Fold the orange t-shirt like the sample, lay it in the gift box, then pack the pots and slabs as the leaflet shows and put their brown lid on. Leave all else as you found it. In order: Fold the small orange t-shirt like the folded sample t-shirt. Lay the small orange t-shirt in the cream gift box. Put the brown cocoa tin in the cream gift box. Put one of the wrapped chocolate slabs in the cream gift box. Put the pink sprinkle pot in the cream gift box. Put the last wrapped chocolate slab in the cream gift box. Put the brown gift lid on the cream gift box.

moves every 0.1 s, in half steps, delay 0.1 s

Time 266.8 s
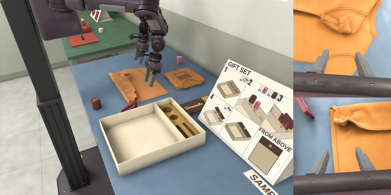C532 R484658531469594487461500592056e490547483 L468656603470595489456497590056e431546628

R504498501504502491500 L509496502502502491500
R500498500 L502496501501500496500
R499498498501500498500
hold
hold
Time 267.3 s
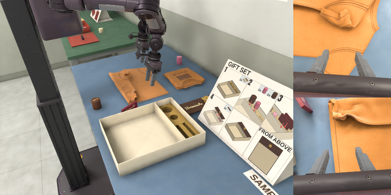C532 R486657532476597490462500593056e491546480 L470656604475596490458498591056e430545630

hold
hold
L498500499
L500500500
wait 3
R496500499500494500500 L495500497499506498500
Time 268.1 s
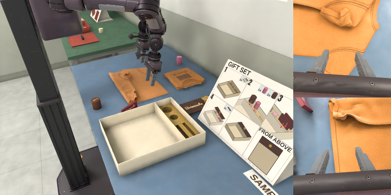C532 R486657531476597490462500592056e491546480 L471656604475596490458498591056e430545630

R493500498502490499500 L493500496499512498500
R492500494504484499500 L491502496499516496500e503492497
R490502493504478499500 L488502495499522496500
R487504491503474497500 L486502494499528496500
R486502494505472496500 L486504494496530495500
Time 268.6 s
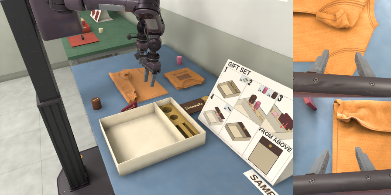C532 R484658530478597489449498586056e491545480 L469657603477597493472500596056e430544630

R487502491506470498500 L486504496498530494500
R487504491506470498500 L488502493498532494505
R485504492506470498500 L487504491496532495500
R487502491505468496503 L485504492496532495510
R485502492505468496500 L485504492498532494500e503490497
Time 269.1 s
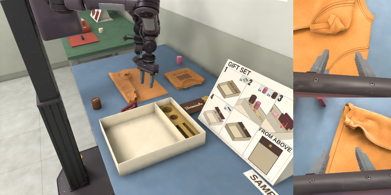C532 R480659528484598489424495565056e491544479 L466658601481598497505504600065e429542632

R485504492506470498505 L486504494498532494506
R485504492506470498500 L488504493498532494500e500502500
R487502491505470496506e499502496 L488504493498530494504e490510509
R488502493505470496500e498512492 L485504492496530495500
R485504492506470498500e497516488 L485504492496532495505
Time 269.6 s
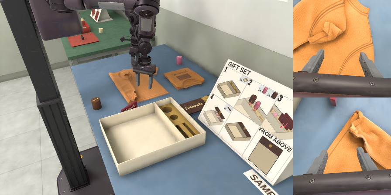C532 R477660526490599490409495540062e491544477 L462660600485599500534505594075e428541633

R485504492506470498500e497512490 L487504491498532494500
R485504492506470498500 L487504491498532494505e497506503
R487504491505470496500e498506492 L487504491498532494500e490514509
R486502494505468496503e496512485 L486504494498530494505e487520512
R486502494506468498500e496510487 L486504494496530495500e485518513
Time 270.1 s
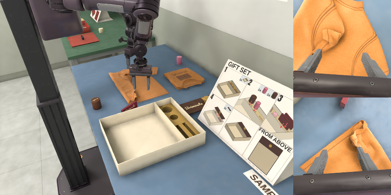C532 R474662524494600493401495511062e490546473 L459661597491600502561504579090e425543635

R485502492506470498500 L488504493496532495505e486516510
R487504491505470496500 L487504491498532494500e491508507
R486504494505470496500 L487504491498532494505e493502506
R486502494506470498500e497506488 L487504491496532495500e490508507
R486502494506470498500e494514479 L487504491496530495500e484514511
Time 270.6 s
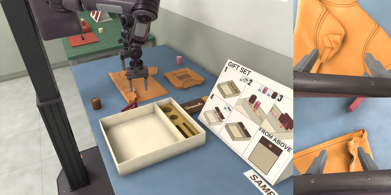C532 R470663523498600497402497482065e490546470 L456663596496600501583502556100e422545638

R488502493503472497500e496510487 L489502491498528494500
R488502493503476497500 L490502494499524496500
R491502496504484499500 L493502496499518496500
R493502498502490499500e497508488 L493502496499512498500
R495500497502494499500
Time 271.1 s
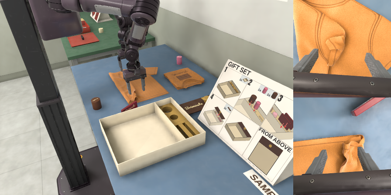C532 R468664521500600499407500464065e489547467 L454664594500600500592500539100e420545640

L498498499500502500500
R498498499500500500500
R498498501
R498500501500500500495 L498500501500500500503
R498502501 L501500498
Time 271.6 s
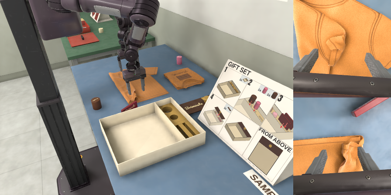C532 R468664521500600500408500462065e489548466 L454664594500600500593500538100e420545639

R498504501500500500491 L505502495
R496508501 L510506491
R496512501 L511508489
R496516501 L511510489
R496516499 L512512490
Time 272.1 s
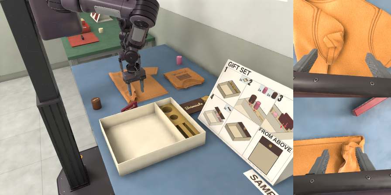C532 R467667522500600500408500462056e488550467 L457666592500600500593500538103e423547637

R496516499 L507514494
R499516498 L503514495
R500516500 L501516498
R498514501 L499518498
R498514499 L499520498
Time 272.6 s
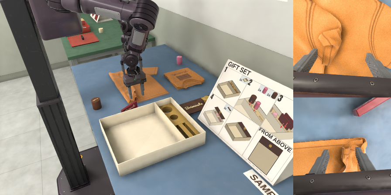C532 R467671522500600500407500462056e488553468 L458670590500600500593500538103e424551634

R498514499e496514501 L500518500499500498500
R498510501e495516497 L498514499
R498506501e494516493 L498510501
hold
R498500499 L498500499
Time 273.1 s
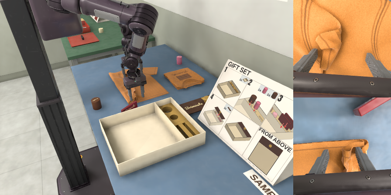C532 R467674522500600500408500462056e487556467 L459674591500600500593500538103e424553633

hold
R498500499500500500494 L498500501500500500489
L498498501
hold
hold
hold
